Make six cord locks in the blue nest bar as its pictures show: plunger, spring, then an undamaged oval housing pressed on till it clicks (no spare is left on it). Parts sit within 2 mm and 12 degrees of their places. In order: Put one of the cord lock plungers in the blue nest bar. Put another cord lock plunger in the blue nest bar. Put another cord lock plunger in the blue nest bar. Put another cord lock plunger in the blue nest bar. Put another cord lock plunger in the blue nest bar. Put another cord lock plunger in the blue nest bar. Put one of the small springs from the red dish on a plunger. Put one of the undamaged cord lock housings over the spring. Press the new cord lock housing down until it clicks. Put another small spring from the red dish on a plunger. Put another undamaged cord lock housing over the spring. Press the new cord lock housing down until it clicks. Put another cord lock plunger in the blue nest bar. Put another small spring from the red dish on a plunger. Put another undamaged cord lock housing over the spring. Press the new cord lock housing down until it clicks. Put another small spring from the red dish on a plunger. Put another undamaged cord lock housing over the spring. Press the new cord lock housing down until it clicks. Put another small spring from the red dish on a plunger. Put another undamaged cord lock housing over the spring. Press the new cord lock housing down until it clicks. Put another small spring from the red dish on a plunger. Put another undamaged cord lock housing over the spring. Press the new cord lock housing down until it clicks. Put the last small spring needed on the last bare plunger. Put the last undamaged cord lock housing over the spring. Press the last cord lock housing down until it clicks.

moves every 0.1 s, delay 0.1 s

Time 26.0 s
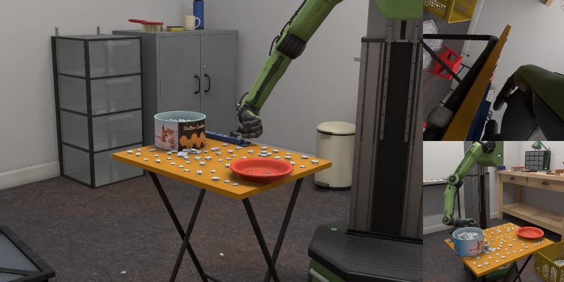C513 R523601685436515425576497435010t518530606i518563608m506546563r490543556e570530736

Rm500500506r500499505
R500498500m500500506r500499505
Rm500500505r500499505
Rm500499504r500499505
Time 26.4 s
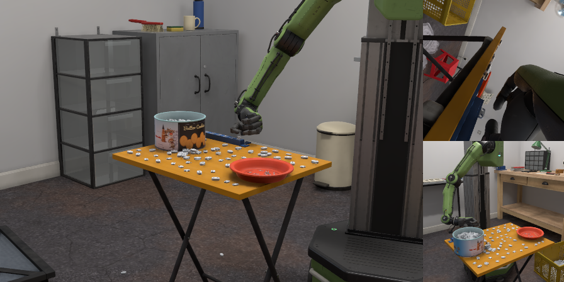C513 R523599685439514422578496438009t518530606i518564608m506545569r490542561e569528737

R499497499502499498500t499498500i499502499m500499503
R495492497505496493500m500499502
R492487493508495487500
R490484486512494482500
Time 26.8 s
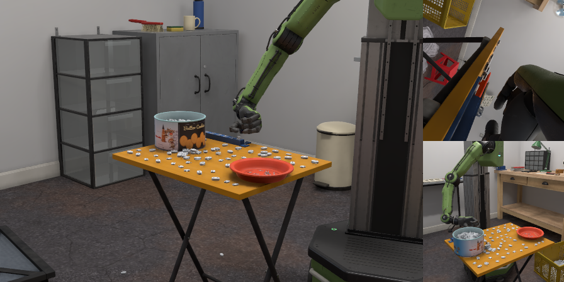C513 R523597684441519421579495439011t517529606i518565607m506544573r490541566e567525740

R490483480516496479500
R491484475518498478500
R493485473518501478500
R495484472519503478500
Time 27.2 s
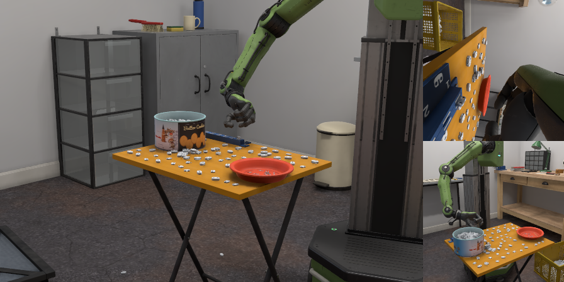C513 R519592677456551426580484442011t517528606i517566607m506543574r490541566e555510744

R497482471520504479500
R499481471520505481500
R501480471520507482500
R502478471521508482500
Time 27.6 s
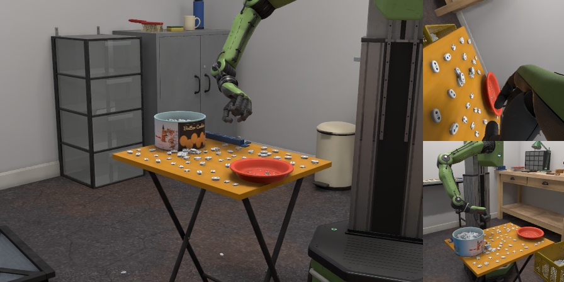C513 R518586665473580447570479432011t517528606i517566607m506543574r490541566e541494738

R504477470521509483500
R506476470521510484500
R508477471521510485500
R510478471520510487500
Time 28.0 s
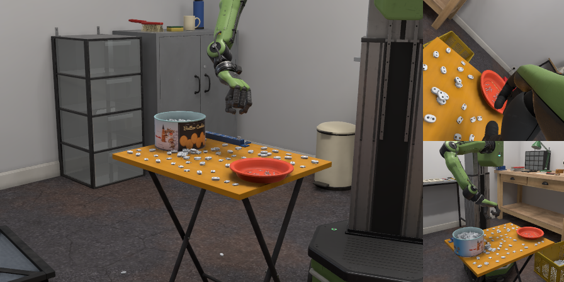C513 R520577654491597477556486418011t517528606i517566607m506543574r490541566e528476721

R509483475517509490500
R507488483512507493500
R504493491507504496500
R502496497503502498500
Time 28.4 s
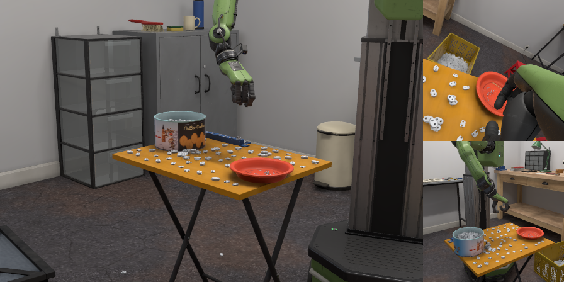C513 R524570645505600502543500410011t517528606i517566607m506543574r490541566e523463702

hold
hold
R501500500
R501503500
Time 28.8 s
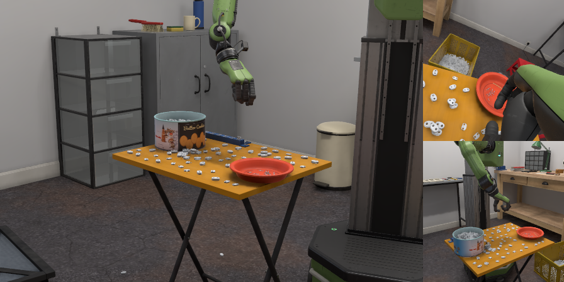C513 R524569644507600504542501409011t517528606i517566607m506543574r490541566e523461700

R500509500e500509500
R500516500e500516500
R500522500e500520500
R500527500e500523500
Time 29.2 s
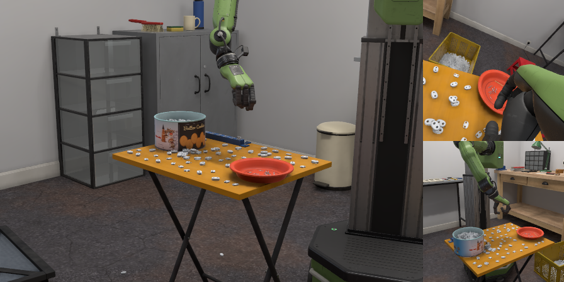C513 R525574644506600504542501409011t517528606i517566607m506543574r490541566e523465700

R500528499e500523500
R500527499e500523500
R499526498e500523500
R499525498e500522500
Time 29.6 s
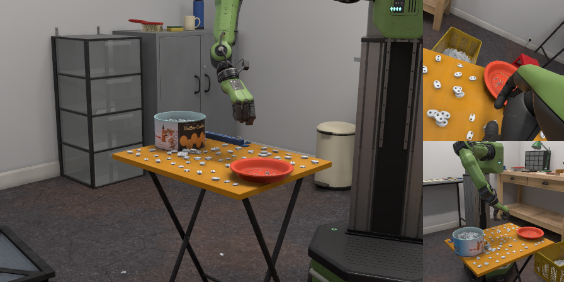C513 R525585644505600505541502409011t517528606i517566607m506543574r490541566e523475700

R499525498e500522500
R500526498e500522500
R500525498e500522500
R500525498e500522500
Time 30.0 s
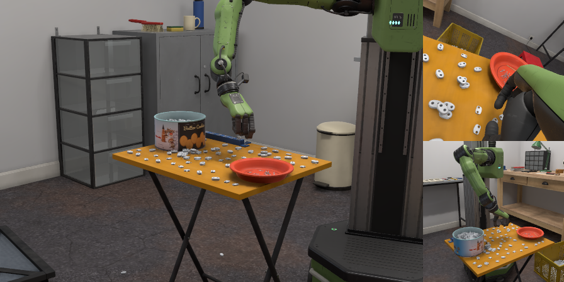C513 R525595644505600505541502409011t517528606i517566607m506543574r490541566e523485700

R499523498e500522500
R499519498e500521499
R500512499e500514499
R500504500
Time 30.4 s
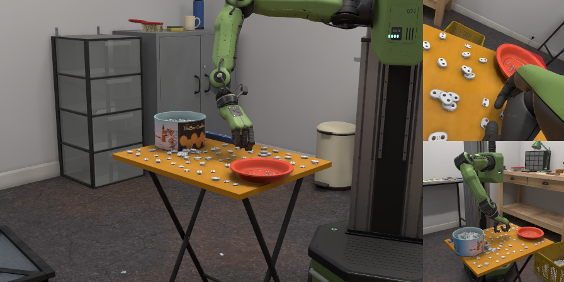C513 R524604644506600504542501409011t517528606i517566607m506543574r490541566e523495700

hold
hold
hold
hold
hold
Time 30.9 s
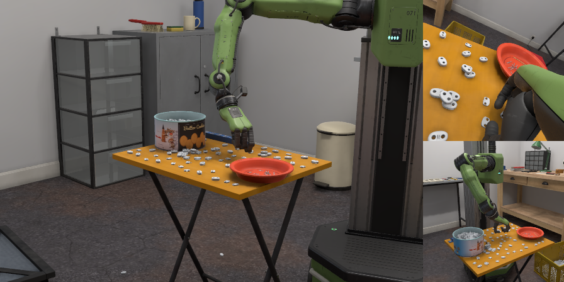C513 R524604644506600504542501409011t517528606i517566607m506543574r490541566e523496700

hold
R500502500
R500508500e500509500
R500515500e500515500
R500517500e500518500
R500513500e500513500
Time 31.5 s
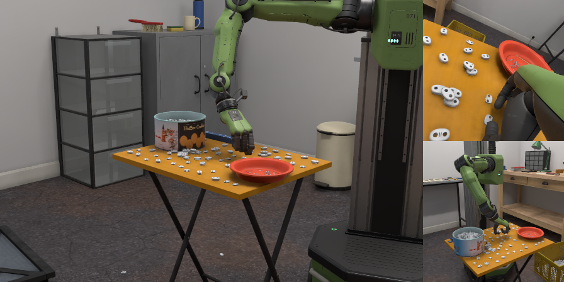C513 R524607644506600504542501409011t517528606i517566607m506543574r490541566e523499700

R500505500500499500500
Ri500500501
hold
hold
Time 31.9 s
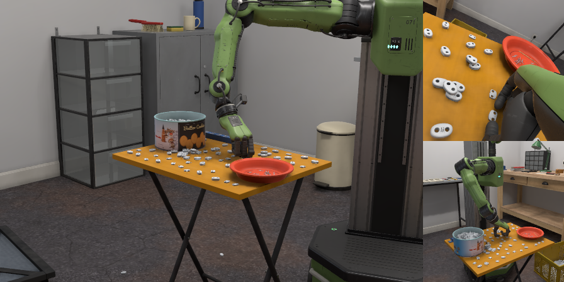C513 R524610644506600504543501410011t517529606i518565607m506543574r490541566e523503700

R500500500500500499500t500502500i500499501
R500499500t500505500i500496501
R500499500500500499500i500496500
Ri500495500
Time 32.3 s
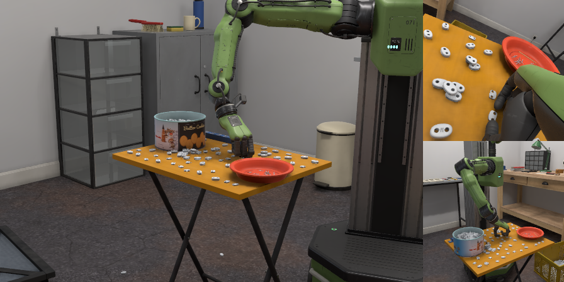C513 R524610644507600504543501410009t517530606i518564608m506543574r490541566e523503700

hold
Rt500501500i500498500
Rt501500499i501497499
Rt501507496i502491495m500500498r500500498
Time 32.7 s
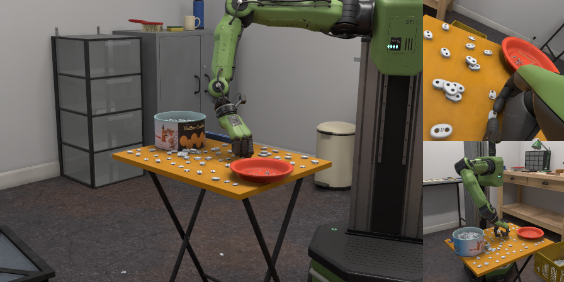C513 R524610644508600504543501410004t517533606i518560608m506543574r490541566e523503700

Rt502513493i503486492m500500497r500500497
Rt501513493i502488493m500500497
Rt501513494i502488494m500500497r500500497
Rt501511495i501489495m500500497r500500497
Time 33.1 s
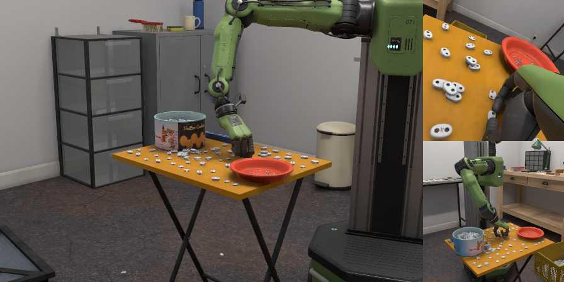C513 R524610644508600504543501410004t518533606i519559608m506543571r490541563e523503700

Rt501509495i501490495m500500497
Rt501508496i500492496m500500497r500500497
Rt501506497i501494497m500500497
R500496500t500505497i501495498m500500497r500501497e500496501
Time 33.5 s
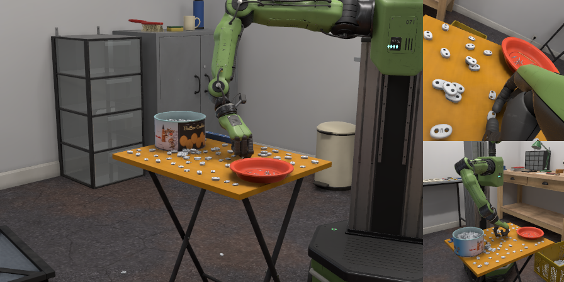C513 R524610644508600504543501410004t518533607i518559608m506543567r490541560e523502700

R500487500t500504497i501496498m500500497e500488501
R500479500t500504498m500501498e500480500
R501475501t500503498i500497498m500501500r500501499e500477500
R501477501m500501501r500501500e500478501
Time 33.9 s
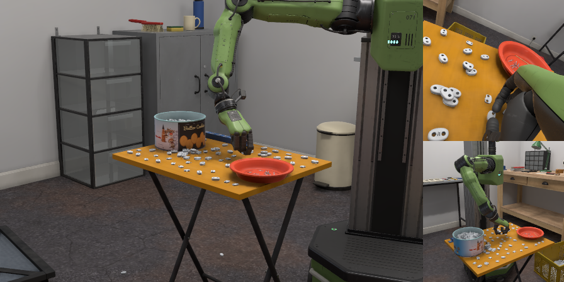C513 R524605644508600504543500410004t518533606i519559608m506544564r490542557e523498700

R500482501m500500502r500500501e500481501
R501490501i501496498e500490500
hold
hold
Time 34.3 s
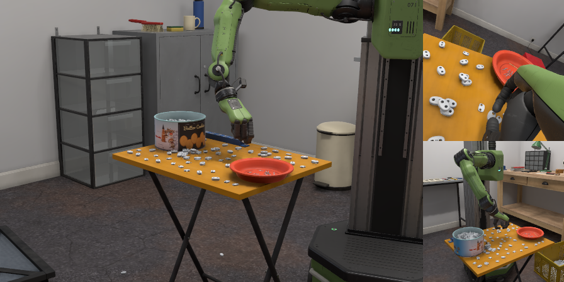C513 R524597644508600504543500410004t518533606i518559608m506544565r490542558e523490700

Rm500500499
Rr500501499
hold
R500497499
R500493499e500494500
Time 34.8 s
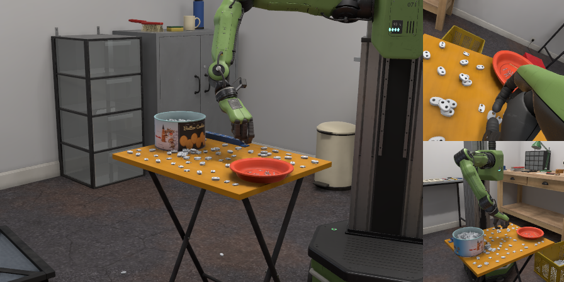C513 R524598644508600504543500410004t518533606i518559608m506544565r490543557e523490700

R500491500e500492500
hold
hold
hold
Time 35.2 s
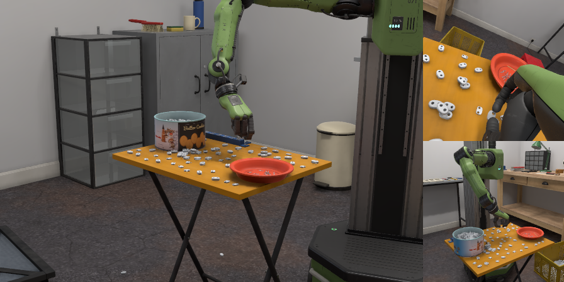C513 R524595644508600504543500410004t518533606i518559608m506544565r490543557e523487700

hold
hold
B500500496
B500500484
B500500467
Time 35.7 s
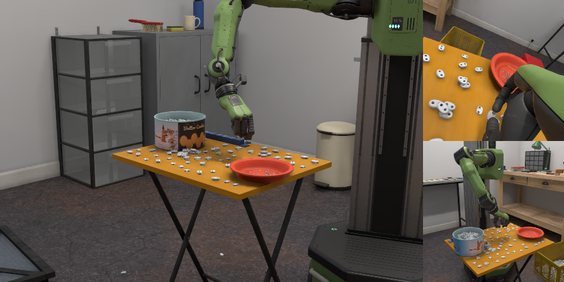C513 R524595644508600504542500409004t518533606i518559608m506544565r490543557e523488700

R500500501 B500500450
R499500502 B500500439
B500500434
B500500436
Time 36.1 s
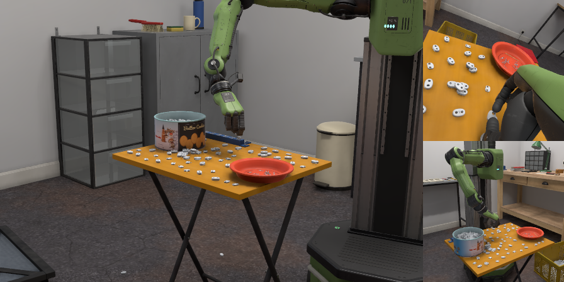C513 R519595662508600503530501405004t518533606i518559608m506544565r490543557e525488717

B500500444
B500500457
B500500474
hold
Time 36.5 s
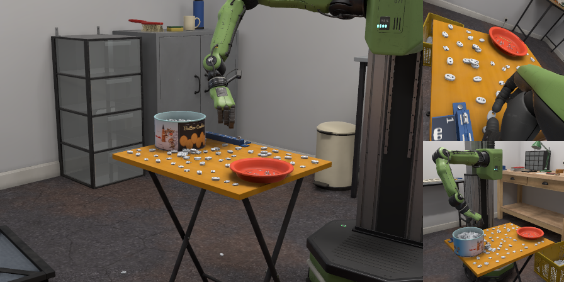C513 R515595685509600502514500401004t518533606i518559608m506544565r490543557e531488738

R501499498
hold
hold
hold
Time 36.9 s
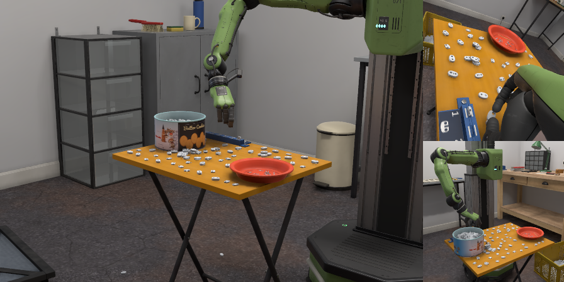C513 R515595687509600501512500401004t518533606i518559608m506544565r490543557e531488740

R500500500499499501500
R500500500498498502500
R499499500496497504500
R498499500494496505500
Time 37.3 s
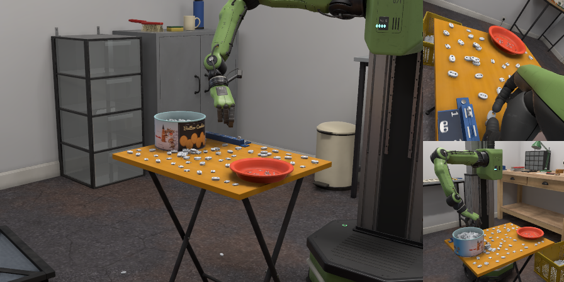C513 R515595687507600500514499401004t518533606i518559608m506544565r490543557e532488741

R497499500493494507500
R497499500493493508500
R497499500492493508500
R498499500492494508500
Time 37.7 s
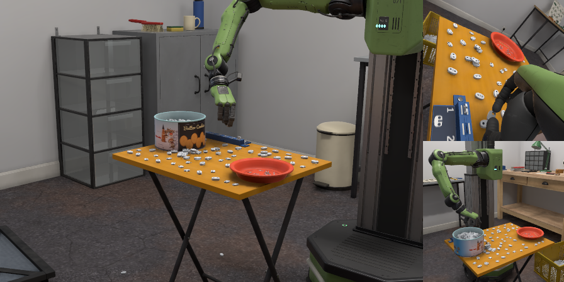C513 R514595686498600491522492403004t518533606i518559608m506544565r490543557e534491746

R498500501492494508500
R498500500492494508500
R498500500492494509500
R498500500492494509500
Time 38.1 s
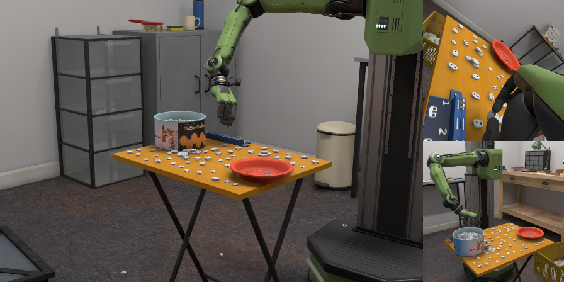C513 R512594686488597479532484407004t518533606i518559608m506544565r490543557e537496752

R499500500492494509500
R499500500492494509500
R499500500493494509500
R499500500493494509500
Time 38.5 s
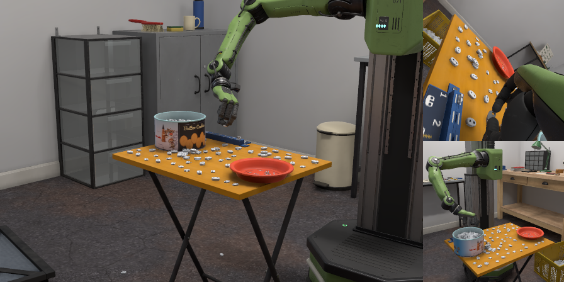C513 R511594686477591466543479412004t518533606i518559608m506544565r490543557e541501757

R499500500492495509500
R500500500492495509500
R500500501492494510500
R500499500492494510500
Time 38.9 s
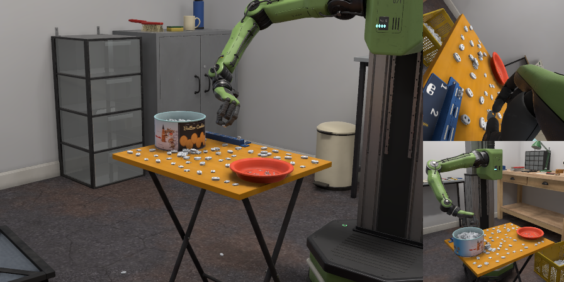C513 R510594685468583455553476419004t518533606i518559608m506544565r490543557e545507761

R500500500492495510500
R501500501493495510500
R501500501493495510500
R501500501492496510500
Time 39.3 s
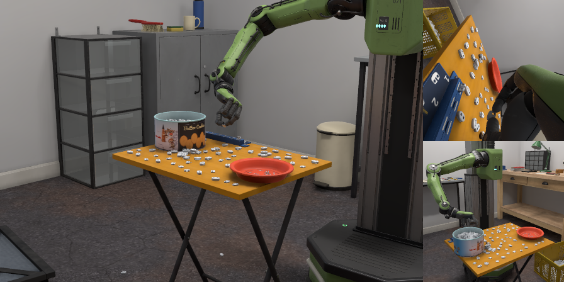C513 R510593685461572443563476426004t518533606i518559608m506544565r490543557e549512764

R502500501492496511500
R503500502492496511500
R503501502493496511500
R504501502493497511500
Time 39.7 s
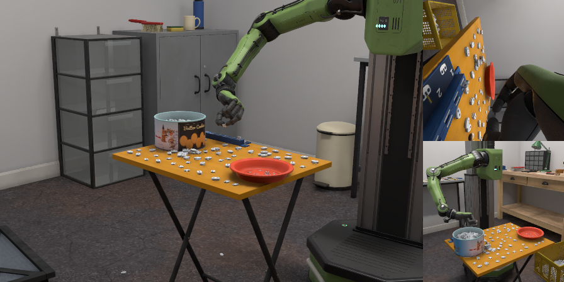C513 R511593685454558433571479433004t518533606i518559608m506544565r490543557e553518766

R504502503493497511500
R505503504493498511500
R506503504493499511500
R506504504493499510500
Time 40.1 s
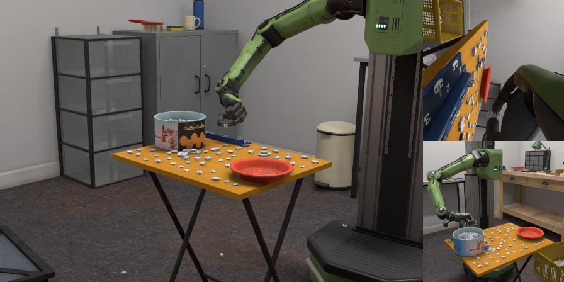C513 R512593686449543426577485438004t518533606i518559608m506544565r490543557e558523767

R506506505493500510500
R506508505494501511500
R507508504494503511500
R507509503494504510500
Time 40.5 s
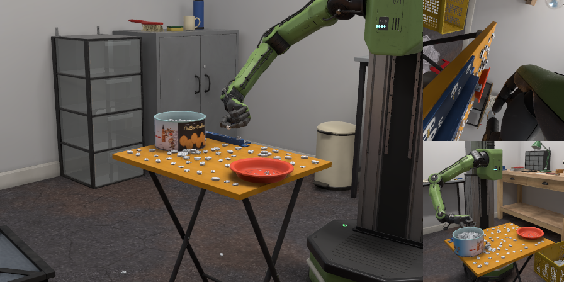C513 R515595688443527422579491439004t518533606i518559608m506544565r490543557e564530768

R506509503495504509500
R505508503496504507500
R504506501497504505500
R503505500498503504500
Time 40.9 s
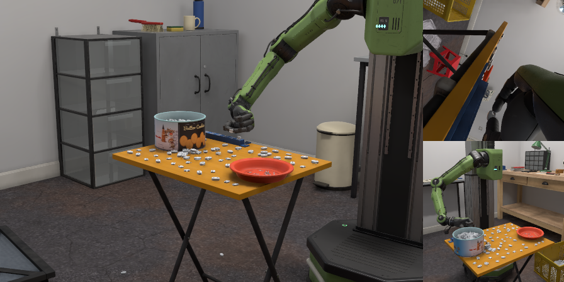C513 R517598690436513424576496436004t518533606i518559608m506544565r490543557e570538768

hold
hold
hold
R500502500e499503500
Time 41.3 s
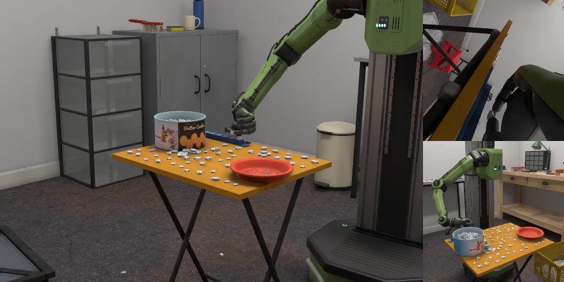C513 R518599690434509426574498433004t518533606i518559608m506544565r490543557e573540767

R500506500e500508500
R500510500e500511500
R500509499e500510500
hold
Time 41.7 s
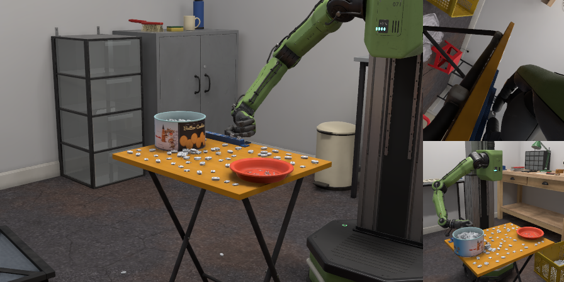C513 R518602690434509425575498434004t518533606i518559608m506544565r490543557e573542768

R500500500
Ri501495498
hold
hold
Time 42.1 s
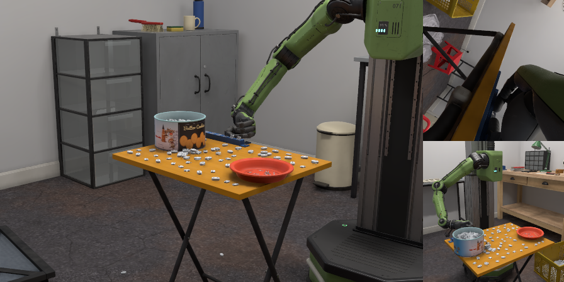C513 R518602690434509425575498434004t517533606i518559608m506544565r490543557e572543768

Rt500502499i500497498
Rt500501500i500500499
Rt500499500i500501500
Rt500497500i500503500
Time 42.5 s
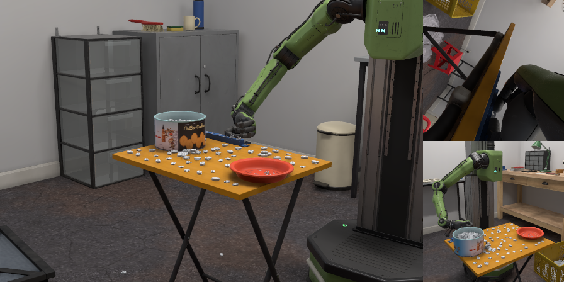C513 R518603690434509425575498434004t517533606i518560608m506544565r490543557e572543768

hold
hold
R501499500499500500500t501498500
R501496501499498500500i500501500
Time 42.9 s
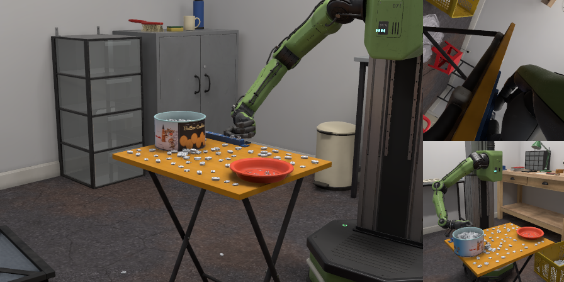C513 R518603690434509425575498434008t516531606i518562608m506544565r490543557e572543768

R502493502499496500500
R502490502500495499500t500501500i500501500m500500502r500499501
R501491501500495499500m500499505r500498505
Rm500500506r500499505
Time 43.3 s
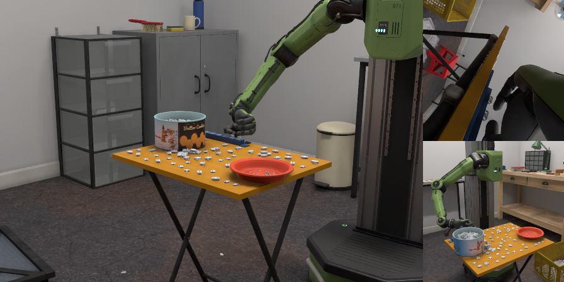C513 R518600690439509421579497438009t517530606i518563608m506544566r490542558e571541768

R500498500m500500506r500499506
Rm500500504r500499504
Rm500500503r500499503
hold
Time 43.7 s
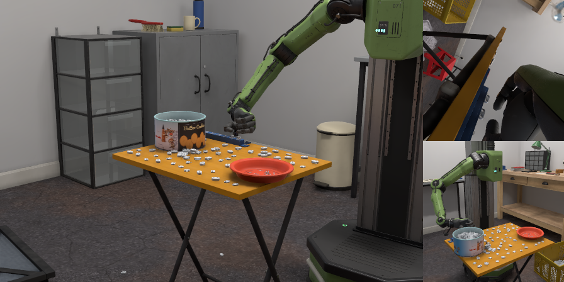C513 R518599690440509421580496440008t517531606i518563608m506543573r490540565e569540768

Rr500500501
R501496500e501496500
R501488500e501489500
R501479500e500481500
R500473500e498476500
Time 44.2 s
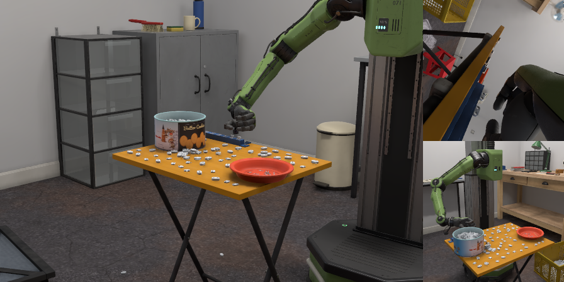C513 R518596690440509421579496439008t517531606i518563608m506544574r490540566e570538768

R500471501e497475500
R500473501e498476500
R501475501e500478500
R501479500e502480500
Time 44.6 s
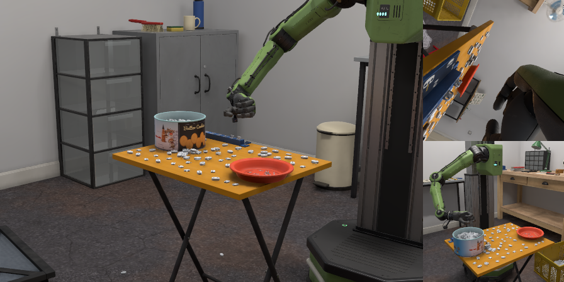C513 R518584690441509420580496441008t517531606i518563608m506544574r490540566e569527768

R501487500e503487500
hold
hold
R500501500
